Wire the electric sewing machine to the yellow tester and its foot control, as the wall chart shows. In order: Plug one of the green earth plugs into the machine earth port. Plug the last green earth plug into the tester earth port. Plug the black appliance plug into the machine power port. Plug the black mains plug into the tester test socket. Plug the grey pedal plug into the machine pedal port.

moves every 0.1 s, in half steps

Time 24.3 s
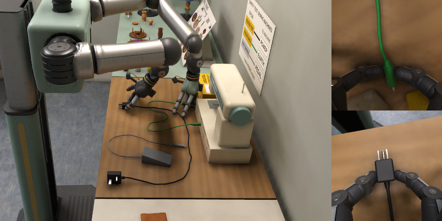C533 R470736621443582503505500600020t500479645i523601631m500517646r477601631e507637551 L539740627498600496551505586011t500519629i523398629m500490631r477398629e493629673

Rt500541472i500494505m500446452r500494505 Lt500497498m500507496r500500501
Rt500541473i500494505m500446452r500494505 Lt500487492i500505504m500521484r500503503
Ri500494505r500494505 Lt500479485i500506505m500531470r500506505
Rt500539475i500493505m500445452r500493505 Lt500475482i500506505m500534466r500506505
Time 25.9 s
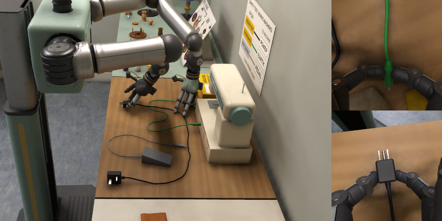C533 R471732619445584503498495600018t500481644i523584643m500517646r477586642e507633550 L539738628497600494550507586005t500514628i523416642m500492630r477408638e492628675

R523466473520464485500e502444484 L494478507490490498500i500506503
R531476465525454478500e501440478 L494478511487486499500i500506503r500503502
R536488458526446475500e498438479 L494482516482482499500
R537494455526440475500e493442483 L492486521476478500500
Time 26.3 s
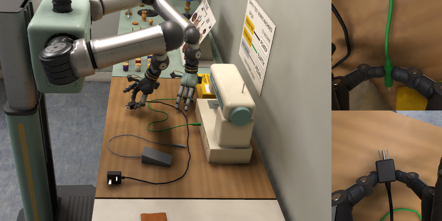C533 R479728612459591502461480590018t500481644i523584643m500517646r477586642e507621545 L538734630499598482540517590005t500514628i523421645m500492630r477411640e487628684

R537494455525438476500e490444487 L491488526472476501500
R536496456520436476500 L490490526471476504500
R537496455518436475500 L491490524469474505500
R537496455516436476500 L491490524470474506500
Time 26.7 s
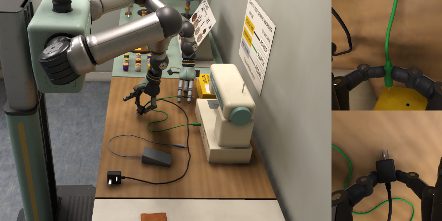C533 R488728602476597501421480558018t500481644i523584643m500517646r477586642e505609542 L536732636502592460521538590005t500514628i523422645m500492630r477412640e476632698

R537496455513434475500 L494492522472478506500
R537496455509434474500e480454500 L502494519476482506500
R537496454507434475500e489470490 L504498514483488505500
R535496454503432477500e494480485 L506498508488492503500
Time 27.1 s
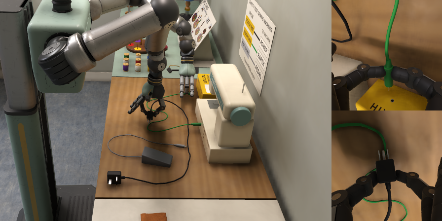C533 R497727593494600500401494511018t500481644i523584643m500517646r477586642e502600540 L537731640504585447509553584005t500514628i523422645m500492630r477412640e469637704

R537498454500432476500e491478493 L506500504492494501500e500504500
R537496455496434476500e495484489 L507500501
R536496458494434476500e499490487 L506500499
R536498456490434478500e505500481 L504500498500500500500
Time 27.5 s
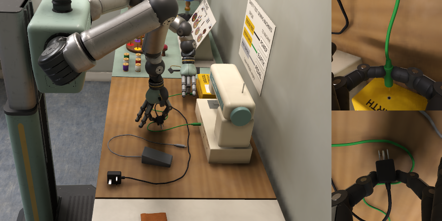C533 R506727584513599499409512461018t500481644i523584643m500517646r477586642e500596537 L539731640504583445507555583005t500514628i523422645m500492630r477412640e469637704

R537496455488434477500e514516468 L499498498
R536498456485434476500e524530459
R536498456481434476500e524534459
R536498456477436477500e515522474
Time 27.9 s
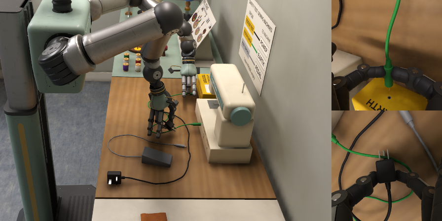C533 R514727574531595498441517421018t500481644i523584643m500517646r477586642e504601529 L539731640504583444507555583005t500514628i523422645m500492630r477412640e469637704

R537498455475438478500e512520473
R538498457473438477500e518532462
R541502458471440478500e523552453
R550504463472446480500e522554445
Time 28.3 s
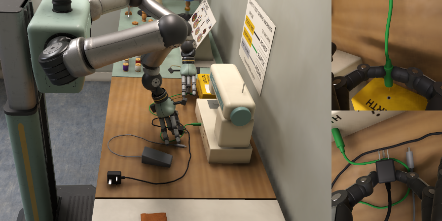C533 R524727565547588497485505401018t500481644i523584643m500517646r477586642e508607521 L539731640504583444507555583005t500514628i523422645m500492630r477412640e469637704

R555510470475458482500e517550453
R546514485487478490500e512546462
R533512496e508538468
R522508499499500498500
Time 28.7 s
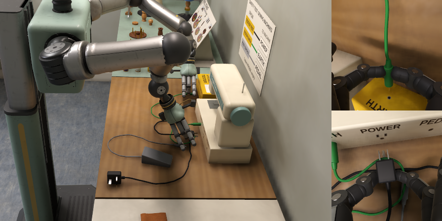C533 R534729563553585497500497400018t500481644i523584643m500517646r477586642e511617512 L539731640504583444507555583005t500514628i523422645m500492630r477412640e469637704

R511504500
hold
hold
R503498497503500501500 L506498498
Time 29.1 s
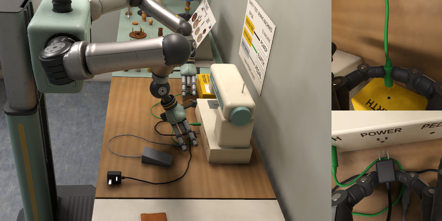C533 R535730563553585497500496400018t500481644i523584643m500517646r477586642e511618512 L539731640504583444507555583005t500514628i523422645m500492630r477412640e469637704

R512498497 L514498498500498500500
R516500497503500501500 L516498497
R514500498 L514500498
R514498498 L514500498
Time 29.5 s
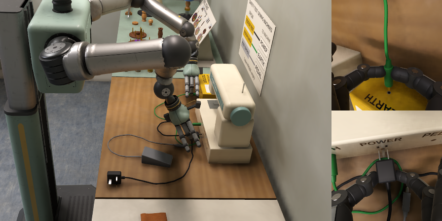C533 R539730563553585498500498400018t500481644i523584643m500517646r477586642e511618510 L543731640504583444506555583005t500514628i523422645m500492630r477412640e472638702

R515498500 L514498498
R515498500 L513496501
R517498499 L515498500
R519498498 L520496500
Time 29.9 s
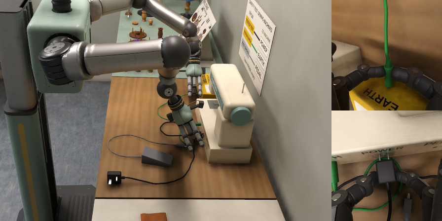C533 R541730563552585498500498400018t500481644i523584643m500517646r477586642e510619509 L546731640504583444506555583005t500514628i523422645m500492630r477412640e474638700

R523498499 L524496500
R526498500 L531494502
R530498500 L533494501
R537498499
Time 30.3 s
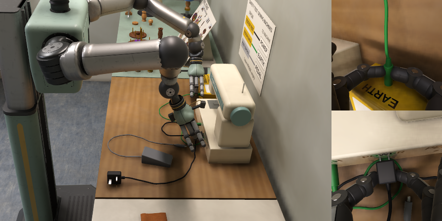C533 R543730563552586498500497400018t500482643i523584643m500517646r477586642e510619508 L547731640503583444505555583004t500514628i523422645m500492630r477412640e477638697

R541496500 L529492501
R539496500
R532496499 L524494500
R517496499 L513496499501500497500
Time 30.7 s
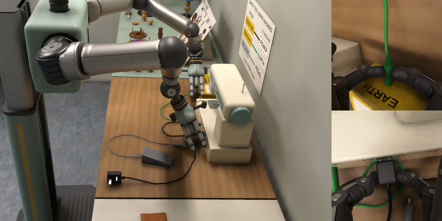C533 R543730563551586498500497400018t500482643i523584643m500517646r477586642e510619508 L548731640504583444505555583004t500514628i523422645m500492631r477412640e477639697

R503498497 L499496498
R497498497 L495498498
R495498498 L492498497
hold
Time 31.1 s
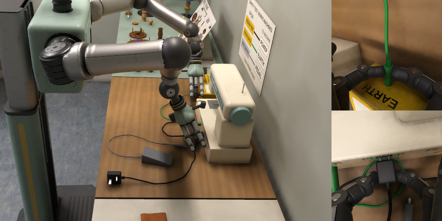C533 R543730563553585498500498400018t500482643i523584643m500517646r477586642e511619508 L547731640505583445505555583004t500514628i523422645m500492630r477412640e475638699

hold
hold
R494498496
R489498496
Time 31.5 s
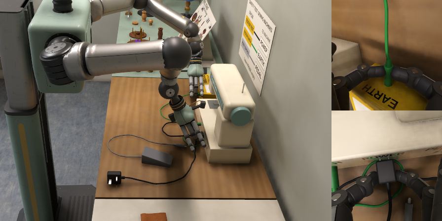C533 R543730563553585498500498400018t500481643i523584643m500517646r477586642e511619508 L547731640505583445505555583004t500514628i523422645m500492631r477412640e475638699

R481498495
R472498495
R463498496
R465496495
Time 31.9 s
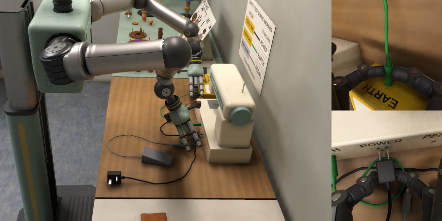C533 R538730563553585498500498400018t500481643i523584643m500517646r477586642e511619509 L547731640505583445505555583004t500514628i523422645m500492631r477412640e475638699

R480498498
R488498498
hold
R495498498
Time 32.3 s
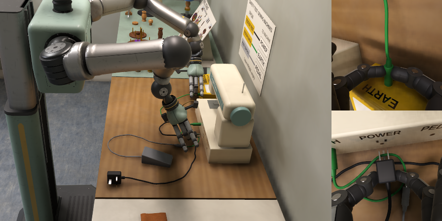C533 R536730563553585498500498400018t500481643i523584643m500517646r477586642e511619509 L547731640505583445505555583004t500514628i523422645m500492631r477412640e475638699

hold
hold
R494492501500500504500
R488484503500500511500
R481472506499500518500
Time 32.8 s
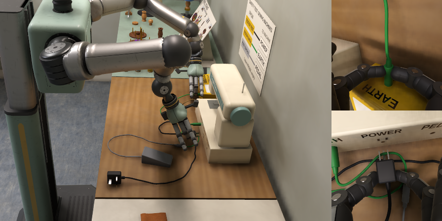C533 R535729563549587498500498400018t500481643i523584643m500517646r477586642e510617509 L547731640505583445505555583004t500514628i523422645m500492631r477412640e475638699

R471462508497500528500e490464491
R462448514496500537500
R457438516497500543500
R453436516496498547500
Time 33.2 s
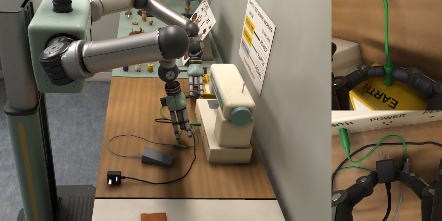C533 R527719566526596496501495400018t500481643i523584643m500517646r477586642e508609507 L547731640505583445505555583004t500514628i523422645m500492631r477412640e475638699

R453436516496498547500
R461444515496500541500
R466456512497500534500
R475470508500500524500
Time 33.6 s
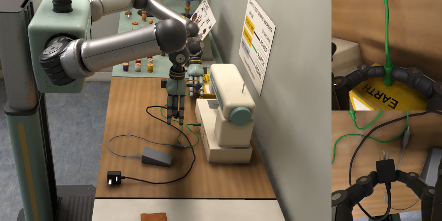C533 R518707570496600493504493400018t500481643i523584643m500517646r477586642e506605507 L547731640505583445505555583004t500514628i523422645m500492631r477412640e475638699

R486480504499500513500
R493490499501500506500
hold
hold
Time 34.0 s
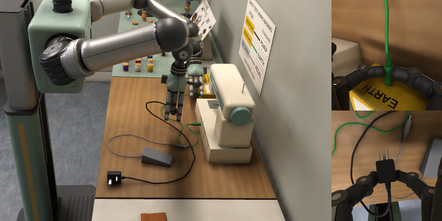C533 R516705570489599493504494400018t500481643i523584643m500517646r477586642e506604508 L547731640505583445505555583004t500514628i523422645m500492631r477412640e475638699

R497498499
Lt500481486m500531474r500501501
L497498497t500493496m500513493r500501500
Lt500501500m500501500r500500499
L498498496m500501500
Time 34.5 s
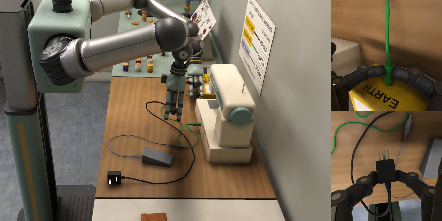C533 R516704570489599493504494400018t500481643i523584643m500517646r477586642e506604508 L547731640504583445505555583007t500516629i523422645m500491632r477415643e475638699

L499498498t500500499m500500499r500496497
L496492502t500500499m500500499r500495497
L492484506t500502499m500498499r500495497
L482468508505498502500t500506500i500492496m500492499r500492495
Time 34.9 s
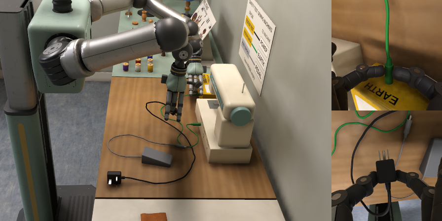C533 R516705570489599493504494400018t500481643i523584643m500517646r477586642e506604508 L546729642504583445505555584010t500517628i523422645m500490631r477413641e474637700

L468460501512494503500t500509500i500484491m500489499r500489492e484468513
L441472460526484509500t500506501i500483490e492462506
L418494422541476515500t500502501i500485490m500495500r500494496e520470480
L410504402548472516500t500499500i500490492r500496497e550476450
